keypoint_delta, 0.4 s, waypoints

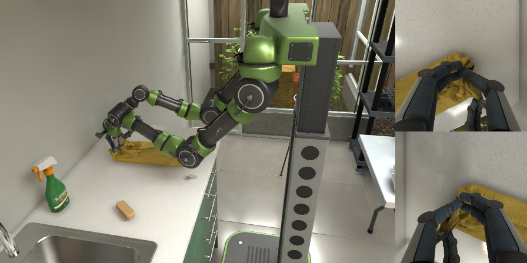R -398 789 1360, -17 98 -5, 94 18 28, 0, tips 0 -6 142, 12 6 144, -12 6 144. L -421 789 1247, -11 99 10, -72 -15 67, 0, tips 0 4 141, 12 -7 144, -12 -7 144. Base. Camera 994, -2 50 87, 100 5 0

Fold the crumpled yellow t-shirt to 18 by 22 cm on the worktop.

R498501499t500522486i500482490m500482491 L500500500t500479487i500517491m500518491 B500500500
